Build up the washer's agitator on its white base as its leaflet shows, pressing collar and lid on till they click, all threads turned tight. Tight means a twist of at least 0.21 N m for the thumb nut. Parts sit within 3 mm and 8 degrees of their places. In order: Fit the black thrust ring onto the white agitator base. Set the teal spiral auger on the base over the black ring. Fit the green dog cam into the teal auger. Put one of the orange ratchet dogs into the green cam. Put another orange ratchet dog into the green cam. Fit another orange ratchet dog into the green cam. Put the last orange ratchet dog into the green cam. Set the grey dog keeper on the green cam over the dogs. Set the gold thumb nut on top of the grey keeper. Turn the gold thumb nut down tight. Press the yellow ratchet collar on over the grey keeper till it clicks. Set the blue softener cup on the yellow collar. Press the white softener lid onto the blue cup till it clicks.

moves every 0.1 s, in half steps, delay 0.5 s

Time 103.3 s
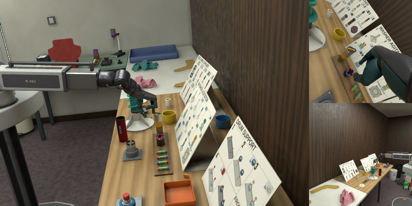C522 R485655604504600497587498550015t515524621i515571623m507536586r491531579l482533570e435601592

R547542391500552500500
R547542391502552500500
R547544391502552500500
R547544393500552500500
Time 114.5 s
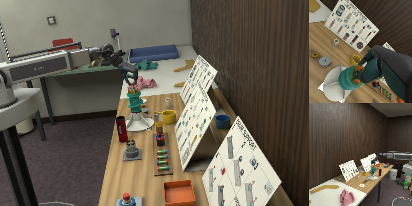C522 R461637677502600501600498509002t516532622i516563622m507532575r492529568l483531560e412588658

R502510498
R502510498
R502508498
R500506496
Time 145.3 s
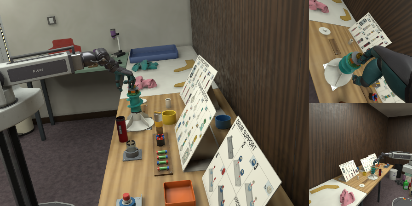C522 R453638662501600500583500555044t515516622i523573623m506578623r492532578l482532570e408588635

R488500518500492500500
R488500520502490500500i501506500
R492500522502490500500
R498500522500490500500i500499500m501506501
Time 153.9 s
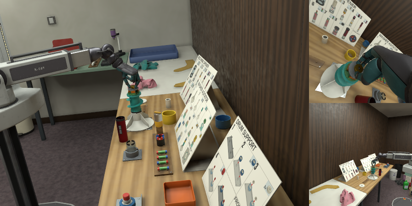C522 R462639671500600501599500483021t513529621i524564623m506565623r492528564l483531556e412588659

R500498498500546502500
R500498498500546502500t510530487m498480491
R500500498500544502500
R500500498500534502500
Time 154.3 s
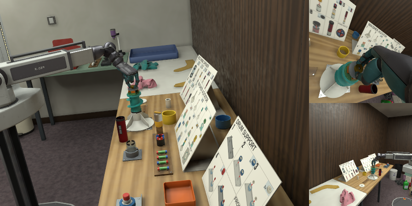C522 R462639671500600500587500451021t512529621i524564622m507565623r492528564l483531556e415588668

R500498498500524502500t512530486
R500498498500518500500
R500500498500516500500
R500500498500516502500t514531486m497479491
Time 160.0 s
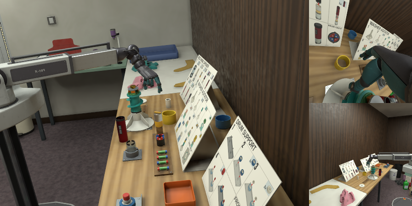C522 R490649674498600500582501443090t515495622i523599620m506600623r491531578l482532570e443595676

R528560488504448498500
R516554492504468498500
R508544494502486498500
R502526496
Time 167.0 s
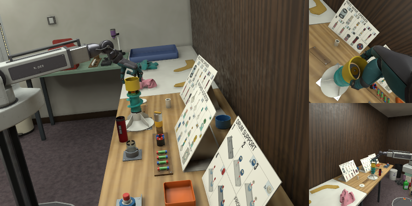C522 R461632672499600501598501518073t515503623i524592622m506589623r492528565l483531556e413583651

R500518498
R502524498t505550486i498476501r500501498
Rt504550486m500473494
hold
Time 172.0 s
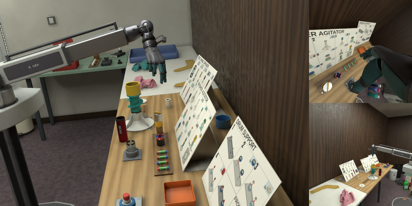C522 R499611609488599502539507408092t515494622i524600620m506602623r492531578l482532570e466563628

B535536499
B540542499
B543545499
B546547500
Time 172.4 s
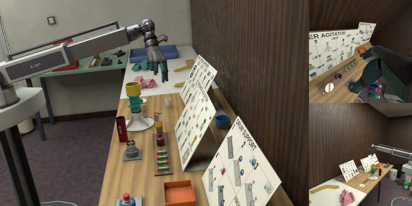C522 R502611611489599502540507408092t515494622i524600620m506602623r492531578l482532570e469563629

B546548500
B545547499
B540542499
B535536499
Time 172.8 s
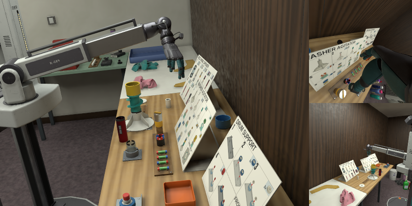C522 R523611621489599502539507408092t515494622i524600620m506602623r492531578l482532570e487563638

B529530500
B521522500
B513513500
hold
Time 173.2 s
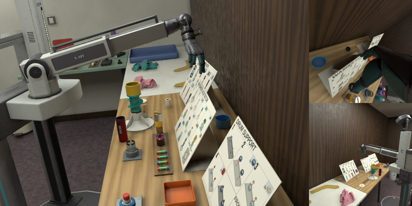C522 R548612633488599502539507408092t515494622i524600620m506602623r492531578l482532570e512563650

hold
hold
hold
hold
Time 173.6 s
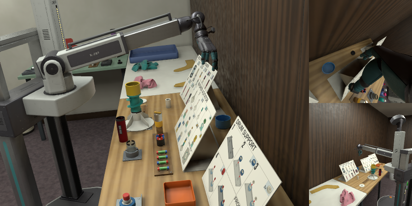C522 R562612640488599502539507408092t515494622i524600620m506602623r492531578l482532570e528563658

hold
hold
R522500500498500498500
R546502501496498496500
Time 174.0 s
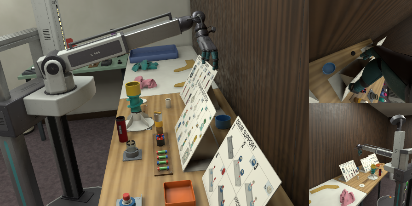C522 R562611640489599502539507408092t515494622i524600620m506602623r492531578l482532570e530563658

R566508503496498496500
R570516503496498496500
R558538501496500496500
R540558499
R520574498
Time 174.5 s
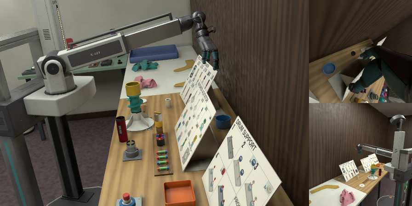C522 R564611640489599502539506408092t515494622i524600620m506602623r492531578l482532570e531563659

R506582498
R498584498
R500580498502498500500
R500578496
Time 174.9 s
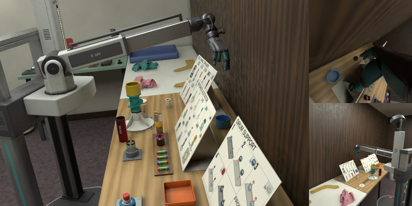C522 R577615641491600498540502408092t515494622i524600620m506602623r492531578l482532570e543567661

R500578496
R500574498500502502500
R500570498
R500568498
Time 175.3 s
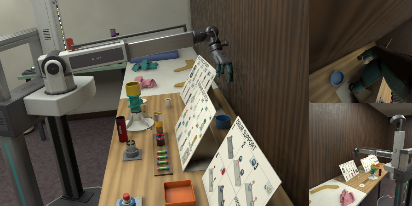C522 R580632641492600498540501408092t515494622i524600620m506602623r492531578l482532570e545582662

R500564498
R500560498
R500558498502498498500
R498550498502496498500
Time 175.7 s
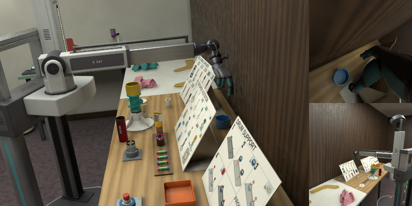C522 R580649641491600498540502408092t515494622i524600620m506602623r492531578l482532570e545596661

R494546498502494498500
R490542498500492498500
R488538498500490498500
R488534500500490498500
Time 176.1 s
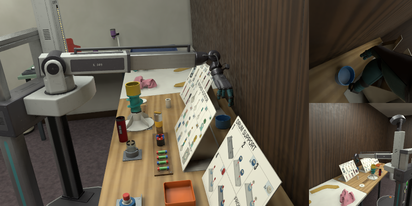C522 R580663641490600498540502408092t515494622i524600620m506602623r492531578l482532570e546609661

R490528498502490498500
R492518498
R498506498500498500500
hold
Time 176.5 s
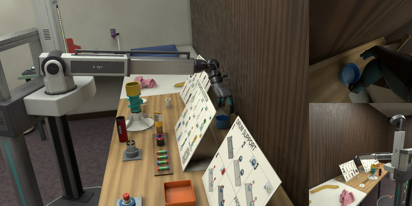C522 R579673641492600499544503410092t515494622i524600620m506602623r492531578l482532570e543618661

hold
R500510498
R500522498
R500526498
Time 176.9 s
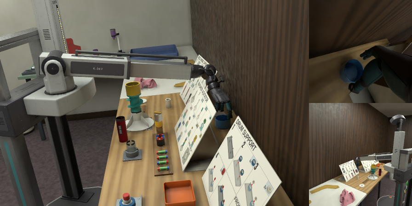C522 R577679641493600499549503413092t515494622i524600620m506602623r492531578l482532570e539623660

R500524498
R500522498
R500520498
hold
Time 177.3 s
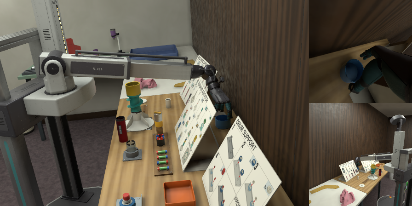C522 R577680641493600498550502413092t515494622i524600620m506602623r492531578l482532570e539624660

hold
R500500498t500502500i500498500m500499500
Rt500505500i500496501m500496500
Rt500505500i500498501m500496500
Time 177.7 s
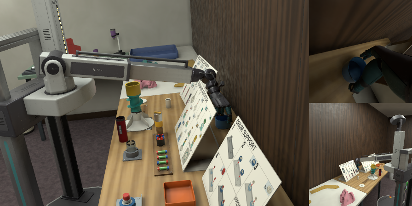C522 R577686641493600498550502413092t515494622i524600620m506602623r492531578l482532570e540629660

Rt500505500m500496500
Rt500505500i500499500m501495500
Rt500505500i500496501
Ri500497501m500495500
Rt500499500i500499500m500495500
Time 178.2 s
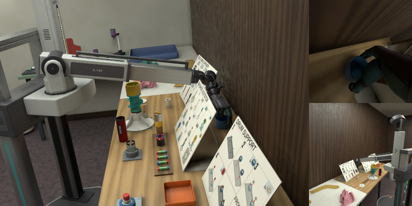C522 R577687641493600498550502413088t515497622i524598621m506600623r492531578l482532570e540630660

Ri500504499
Rt500506501i499498501m500499500
Rt500516500i499494501m500496500r500499496l501500497
Rt501524499i499489502m500491500l501499496
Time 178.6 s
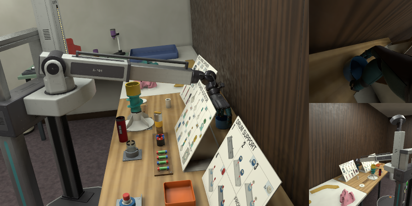C522 R577687641493600498550502413079t515502622i524596621m507594623r492531578l482532570e540630660

Ri500490502m500489500r500499496l502499496
Rt501524498i500488502m500486499r500499496l502499496
Rr500499496l501499496
Ri499488502r500499496l501499496
Rr500499496l501499496
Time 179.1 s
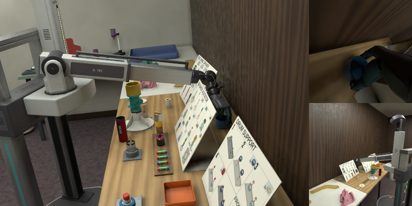C522 R577687641493600498550502413077t515503622i524596621m506592623r492531578l482532570e540630660

R500496500r500499496
R500480500i499490502r500499496l500500498
R500460498r500499496
R504448498500504500500
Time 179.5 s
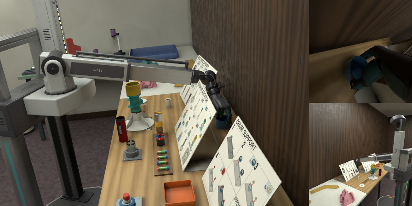C522 R577687641493600499550502413075t515504622i524594622m507591623r492530573l484531564e540630660

R508444498500508502500r500500496l500501499
R514440498500512502500
R516436498500514502500
R512430498500512502500
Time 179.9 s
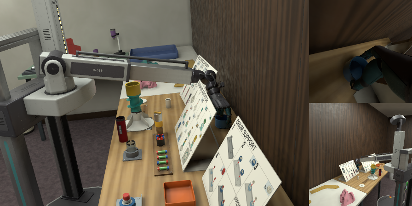C522 R577686641493600498550502413074t515503622i524593622m507591623r492528569l484530560e540629660

R504424498
R500418498t502525497r500501498l501500500
R500416498
R500414498
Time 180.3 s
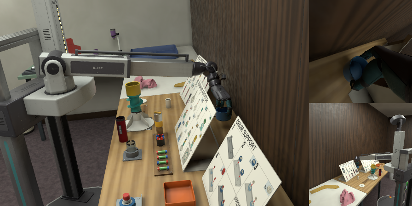C522 R578674641492600499545503411074t515503622i524593622m507591623r492528566l483530558e542619661

R500410498
R500408498498500500500
R500406498
R500406498498500498500
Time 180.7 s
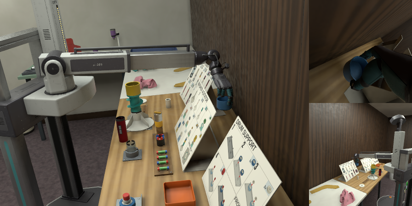C522 R580658641491600499540503408074t515503622i524593622m507591623r492528565l483531557e545605661

R500406498
R500408500500496500500
R502414500500490500500
R500436498502486500500
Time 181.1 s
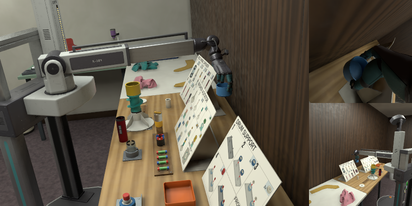C522 R580640641491600499540502408074t516503622i524593622m507591623r493529565l483531557e545588661

R500458496504486500500
R500478496502490500500
hold
hold
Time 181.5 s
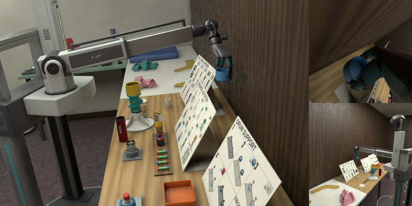C522 R580620641492600498541501409074t516503622i524593622m507591623r493529565l483531557e544571662

hold
B498498500
B493492500
B485483500
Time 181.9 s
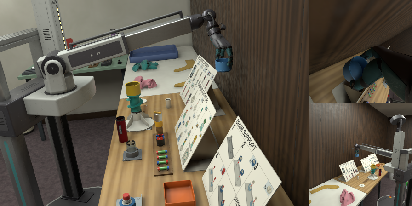C522 R580610641492600499549503413074t516503622i524593622m507591623r493529565l483531557e543562660

B476474499
B470466499
B465460499
B461456499
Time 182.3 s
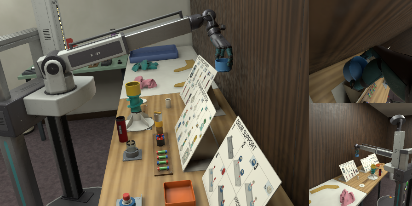C522 R580610641492600498550502413074t516503622i524593622m507591623r493529565l483531557e542562660

B459454499
B460455500
B462458500
B466462499
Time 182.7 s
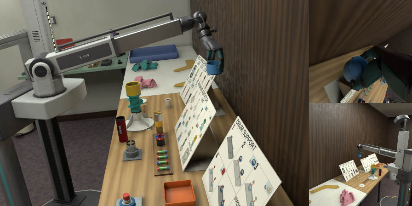C522 R565610633492600498549502413074t516503622i524593622m507591623r493529565l483531557e530562653

B471467499
B478475500
B486484500
hold
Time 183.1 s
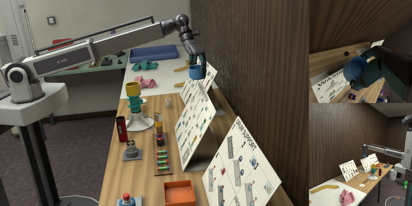C522 R542610620493600499549502413074t516503622i524593622m507591623r493529565l483531557e508562641

hold
hold
hold
hold
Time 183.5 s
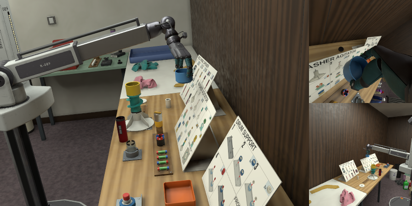C522 R528609612493600499549502413074t516503622i524593622m507591623r493529565l483531557e492562632

Ri498491501m500488499r499500498
hold
hold
R496478502500498500500
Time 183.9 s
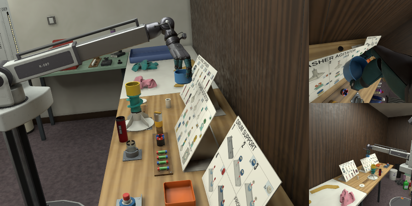C522 R527610612492600498549502413074t516503622i524593622m507591623r493529565l483531557e490562631

R488462508500494500500
R466466528500482500500
R445480549500470500500
R427492563500462500500
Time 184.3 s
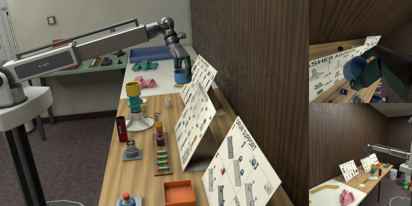C522 R527610612492600498549502413074t516503622i523594622m506591623r492529564l483531557e490562631

R415498573500456500500
R413500577500454500500
R415500577502454500500
R415500577502454502500
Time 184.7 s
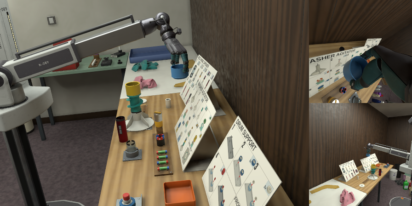C522 R523604616493600498557502418074t516503622i523594622m506591623r492529564l483531557e485558633

R415500575502454502500
R415500575502454500500
R415498577502452500500t500525497
R413498577500452502500
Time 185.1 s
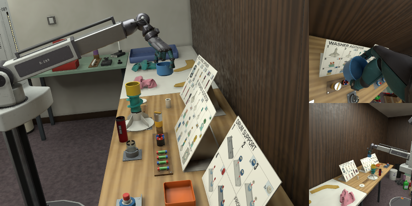C522 R505604632494600495580501440074t516503622i523594622m506591623r492529564l483531557e463558641

R415502577500454502500
R417506575502454502500
R421516571502456502500
R441538553502468502500
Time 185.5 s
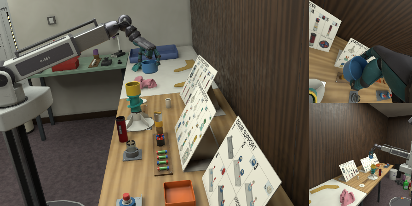C522 R487604649496600494596501471074t516503622i523594622m506591623r492529564l483531557e441559647

R464560532502480502500
R484560514502490502500
R496544502
R502522498
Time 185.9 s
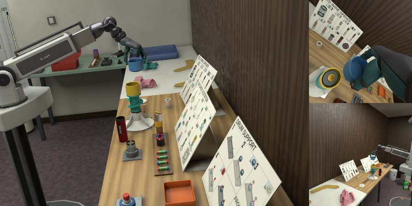C522 R468605665499600492600502505074t515503622i523594622m506591623r492529564l483531557e422560652

hold
hold
hold
hold
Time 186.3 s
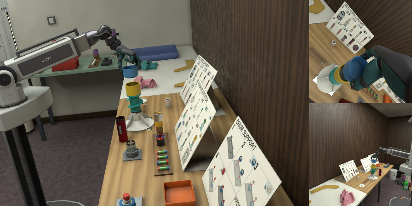C522 R461616672499600492598502518074t515503622i523594622m506591623r492529564l483531557e414568655

hold
hold
R502500496
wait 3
R500514496500498500500
R502528496
R502530496502498498500i500492501
R502524498
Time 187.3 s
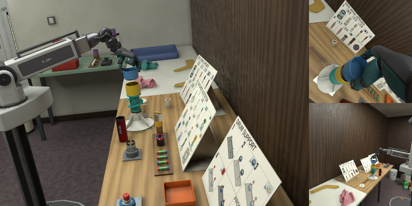C522 R461618672499600492598502518074t515503622i523594622m506591623r492529564l483531557e414571655

R502518498
R502514498
R500514496
R500512496
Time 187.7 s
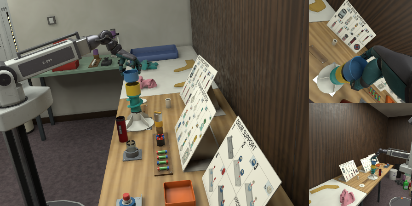C522 R461621671499600492598502519074t515503622i523594622m506591623r492529564l483531557e414573654

R502506498
R502502498
hold
hold
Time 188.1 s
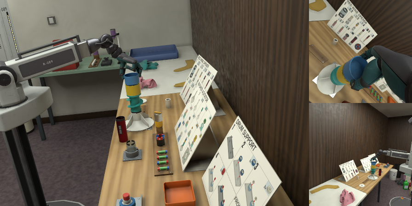C522 R461625671500600493598502519074t515503622i524594622m506591623r492529564l483531557e413577654

Rt500519499i499493501m500490500r500500499
Rt500506500i500498500m500497500l500501500
Rt500499500i500501500m500501500r499500500l499500500
Rr499500500l500499500
Rt500499500r500501500l501500500
Ri500501500m500501500r501500500l501500500
Rt500497500i500502499m500503500
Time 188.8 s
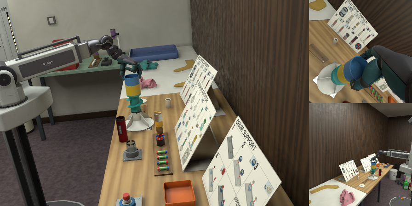C522 R461627671500600493598502519075t515504622i524594622m507591623r492529564l483531557e413578654

Rt500493500i500506498m500507500r500500503l500500502
Rt500492500i500507498m500508500r499499505l500500509
Ri500504499r499502509l500500507
R502496498l500501509
R502480498i499498501r500502505
R500460496t500501500m500499500r500501505l500502507
